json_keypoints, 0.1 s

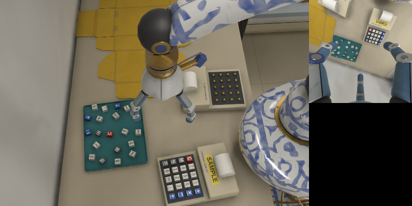R 439 4 315, -1 0 -100, 10 100 0, 122, tips 0 -69 147, 60 35 147, -60 35 147. Base. Camera 446 358 974, 2 -48 -88, -100 4 -4
{"arm": {"points": [439.5, 4.0, 435.3, 431.5, -66.5, 315.2, 445.6, 75.1, 315.4], "thumb": [0.0, -69.0, 146.9], "index": [60.0, 34.5, 147.1], "middle": [-59.9, 34.5, 147.1]}, "base": [0.0, 0.0, 0.000]}

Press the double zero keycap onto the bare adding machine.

{"arm": {"points": [474.6, -16.2, 404.0, 463.7, -79.1, 283.9, 486.5, 47.1, 284.2], "thumb": [0.0, -63.6, 147.0], "index": [53.4, 30.9, 147.1], "middle": [-53.4, 30.9, 147.1]}, "base": [0.0, 0.2, 0.000]}
